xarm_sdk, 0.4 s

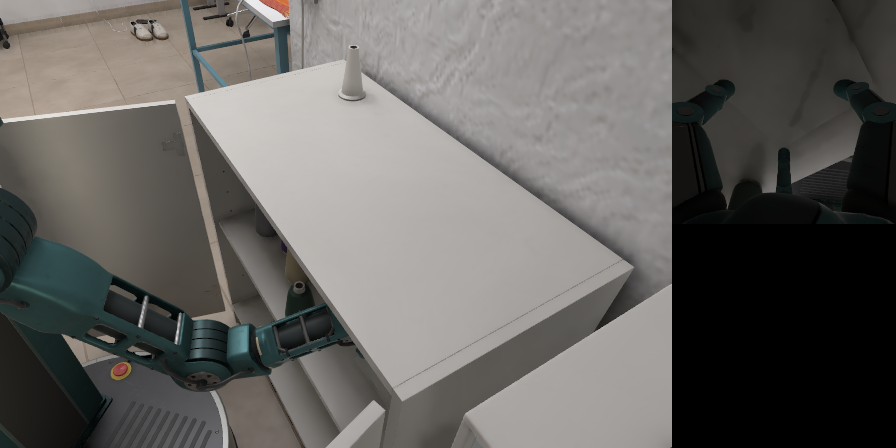R 567 254 496, 13 7 -99, -42 -90 -11, 125, tips 0 -70 153, 61 35 152, -61 35 152. Camera 570 -262 1287, -19 72 -67, 97 26 1
arm.set_servo_cartesian([566.8, 253.6, 495.7, -173.4, -5.0, -25.6])
arm.set_gripper_position(716)
arm.move_thumb(0.0, -70.3, 152.9)
arm.move_index(61.2, 35.3, 152.4)
arm.move_middle(-61.3, 35.4, 152.5)

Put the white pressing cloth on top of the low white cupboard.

arm.set_servo_cartesian([611.8, 275.7, 475.7, -180.1, 0.0, -25.4])
arm.set_gripper_position(719)
arm.move_thumb(0.0, -70.5, 152.8)
arm.move_index(61.5, 35.5, 152.3)
arm.move_middle(-61.6, 35.5, 152.4)
